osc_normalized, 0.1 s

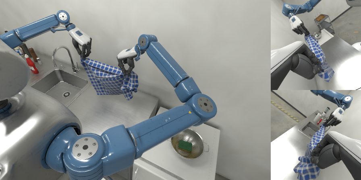R 678 -44 501, 0 2 -100, 0 100 2, 0, tips 22 48 176, 32 66 177, 11 68 177, -15 61 80, -31 60 72. L 689 312 502, -2 -2 -100, 0 100 -2, 0, tips 23 -50 175, 34 -66 177, 8 -63 175, -14 -61 79, -31 -60 72. Camera -10 -437 1149, 63 29 -72, 45 -89 3

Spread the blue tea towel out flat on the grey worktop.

[0.116, -0.019, 0.070, 0.000, 0.000, 0.000, 1.00, 0.000, 0.000, 0.000, 0.000, 0.000, 0.000, 0.000, 0.000, 0.000, 0.000, 0.000, 0.000, 0.000, 0.000, 0.000, 0.115, -0.017, 0.071, 0.000, 0.000, 0.000, 1.00, 0.000, 0.000, 0.000, 0.000, 0.000, 0.000, 0.000, 0.000, 0.000, 0.000, 0.000, 0.000, 0.000, 0.000, 0.000]
